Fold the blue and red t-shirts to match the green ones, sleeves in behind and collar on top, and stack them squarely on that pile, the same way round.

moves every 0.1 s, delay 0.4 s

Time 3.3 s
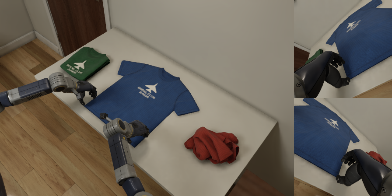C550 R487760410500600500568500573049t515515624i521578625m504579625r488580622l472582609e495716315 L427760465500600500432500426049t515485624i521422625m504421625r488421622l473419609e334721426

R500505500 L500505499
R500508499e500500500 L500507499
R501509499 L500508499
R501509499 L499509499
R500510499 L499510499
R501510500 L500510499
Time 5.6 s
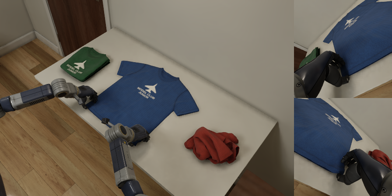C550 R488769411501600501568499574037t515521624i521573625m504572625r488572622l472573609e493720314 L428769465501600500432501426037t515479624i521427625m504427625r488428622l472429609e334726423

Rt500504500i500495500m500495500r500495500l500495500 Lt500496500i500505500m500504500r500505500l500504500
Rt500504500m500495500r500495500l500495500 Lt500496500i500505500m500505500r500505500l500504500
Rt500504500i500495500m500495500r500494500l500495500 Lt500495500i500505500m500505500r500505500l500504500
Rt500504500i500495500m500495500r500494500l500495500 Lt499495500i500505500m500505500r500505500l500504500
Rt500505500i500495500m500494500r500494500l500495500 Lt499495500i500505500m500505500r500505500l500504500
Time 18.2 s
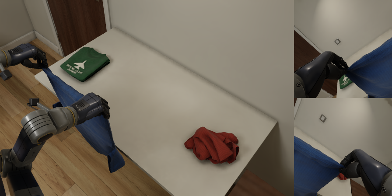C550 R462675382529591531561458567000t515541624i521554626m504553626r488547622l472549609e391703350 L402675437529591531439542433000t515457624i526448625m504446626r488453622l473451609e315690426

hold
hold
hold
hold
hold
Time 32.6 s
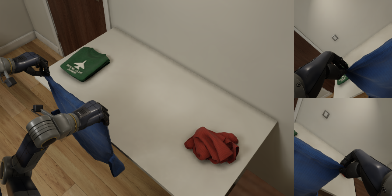C550 R460688383526592528563462568000t515541624i521554626m504553626r488547622l472549609e389713348 L400688438526593528437538432000t515457624i526448625m504445626r488453622l473451609e313700425

R507525505498500502500e502515491 L506525505498500502500
R506525506498500502500e503515491 L506525505498500502500
R507524507e505514492 L508524506
R509523508499500501500 L509523508499500501500
R511523510498500502500 L511522510498500502500
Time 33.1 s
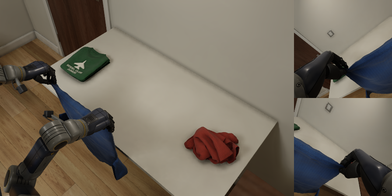C550 R462702386522594524564467570000t515541624i521554626m504553626r488547622l472549609e391723343 L402702441522594524436533431000t515457624i526448625m504445626r488453622l473451609e312710422

R513522512 L513522512498500502500
R515522513499500501500 L514522513
R515521513498500501500 L514521514499500501500e508506501
R515520514498500502500 L515520515498500502500
R516520515 L516519516
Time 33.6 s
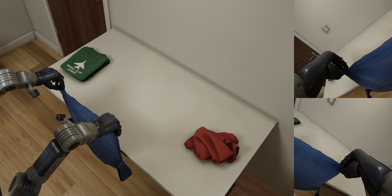C550 R467716391519596521565472571000t515541624i521554626m504553626r488547622l472549609e394730339 L407716446519596521435528430000t515457624i526448625m504445626r488453622l473451609e315718419

R517520516499500501500 L517519515499500501500
R517519516499500501500e509498507 L516518515499500501500
R516518515499500501500 L516518516499500501500
R515517515499500501500 L516517515499500501500
R516517515499501502500 L516517515499499501500e513499507
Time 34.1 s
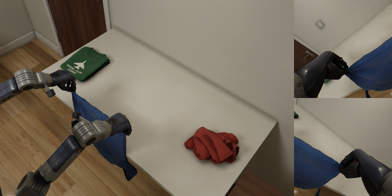C550 R475729399516597518566476572000t515541624i521554626m504553626r488547622l472549609e400733340 L416729455516597517434524429000t515457624i526448625m504445626r488453622l473451609e321722421

R516517515499501501500 L516517515499499501500
R516516515499500501500 L516516516499500501500
R516516516499500501500 L516515516499500501500
R517515516499500501500 L516515516499500501500
R517515516499500501500 L517515516499500501500
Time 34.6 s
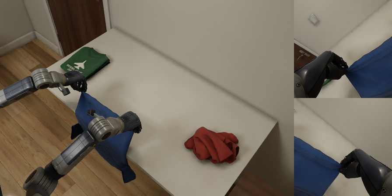C550 R485739409513598514567481572000t515541624i521554626m504553626r488547622l472549609e406732344 L425739464513598515434520428000t515457624i526448625m504445626r488453622l473451609e328723424

R517514516499500501500 L517514516499500501500
R516513515499500501500 L516512516499500501500e518494509
R515511514499500501500e516490510 L515511515499500501500e517493508
R514510514e516490509 L514510513499500501500
R514509513500500500500e516492507 L513509512
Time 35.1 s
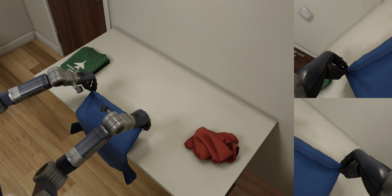C550 R494749418511599511567484573000t515541624i521554626m504553626r488547622l472549609e414729349 L434749473511599512433516427000t515457624i526448625m504445626r488453622l473451609e337723428

R513509511500500501500 L512508512500500501500
R511507510499500501500 L511506511
R510506509 L510506509499500500500
R509505508500500500500 L509505508
R508504506 L508504507
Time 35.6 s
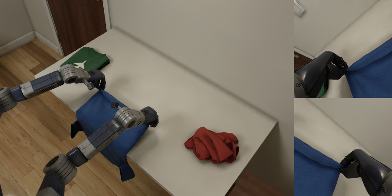C550 R502756427509599509567487573000t515541624i521554626m504553626r488547622l472549609e423725354 L443756482509599509433512427000t515457624i526448625m504445626r488453622l473451609e347720431

R505501503500500500500
R501500500
hold
hold
L500499499500500501500
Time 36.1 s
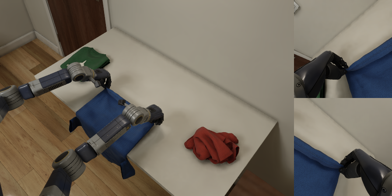C550 R508760432507599508567489573000t515541624i521554626m504553626r488547622l472549609e431722356 L448760488508599508432511427000t515457624i526448625m504445626r488453622l473451609e354719433

hold
hold
hold
hold
hold
